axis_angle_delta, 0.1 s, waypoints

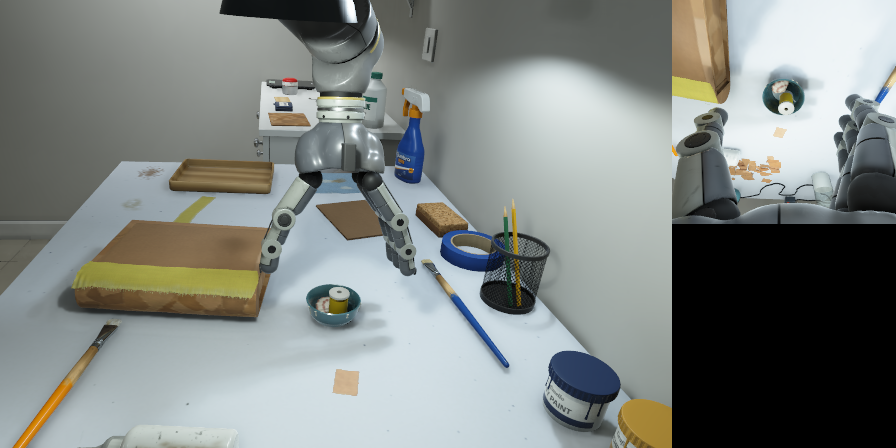R 430 -509 856, -14 -15 -98, 74 -68 0, 152, tips 0 -90 176, 30 89 178, 0 89 178, -30 89 178. Camera -21 -828 1157, 74 53 -42, 61 -79 6

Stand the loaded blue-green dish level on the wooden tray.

position: 0.0 0.0 -0.8; rotation: -0.51 -0.76 -0.41 0.6; gripper: 13.2; thumb: 0.0 1.2 0.0; index: 0.0 -1.1 0.0; middle: 0.0 -1.1 0.0; ring: 0.0 -1.2 0.0
